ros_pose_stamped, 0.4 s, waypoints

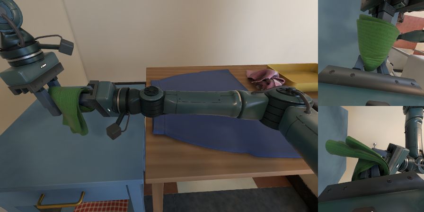R 464 148 986, 21 98 0, -47 10 88, 4. L 469 176 966, -3 -14 -99, -98 22 0, 30. Base. Camera 115 -16 1206, 78 -15 -61, -18 -98 0
right_pose: {position: {x: 0.4636, y: 0.1483, z: 0.9862}, orientation: {x: -0.101, y: 0.698, z: 0.664, w: 0.249}}
right_gripper: {position: 0.0039}
left_pose: {position: {x: 0.4686, y: 0.1763, z: 0.9664}, orientation: {x: 0.623, y: -0.779, z: 0.047, w: 0.056}}
left_gripper: {position: 0.0297}
base: {forward: 0.0000, left: 0.0000, turn_left: 0.000}

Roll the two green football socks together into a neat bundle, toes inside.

right_pose: {position: {x: 0.4614, y: 0.1489, z: 0.9864}, orientation: {x: -0.102, y: 0.698, z: 0.664, w: 0.247}}
right_gripper: {position: 0.0001}
left_pose: {position: {x: 0.4690, y: 0.1761, z: 0.9668}, orientation: {x: 0.622, y: -0.779, z: 0.048, w: 0.056}}
left_gripper: {position: 0.0201}
base: {forward: -0.0002, left: -0.0001, turn_left: 0.000}
